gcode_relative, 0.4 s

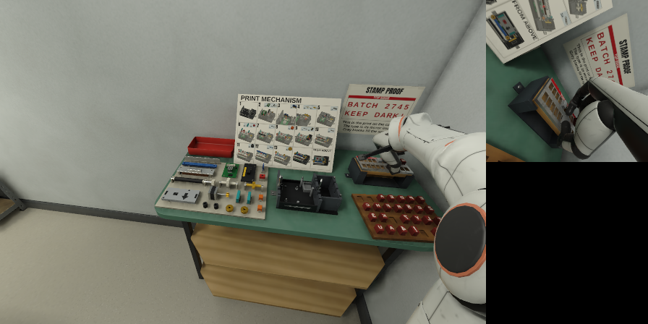R 727 -184 85, 18 -48 -86, 98 15 12, 5, tips 24 48 154, 25 85 156, 9 64 89, -14 61 80, -31 59 73. Base. Camera 25 180 535, 77 22 -60, 28 -96 0

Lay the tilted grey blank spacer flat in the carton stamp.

G91 G1 X-0.2 Y0.3 Z-0.3 A-2.2 B0.6 C0.0 S0.0
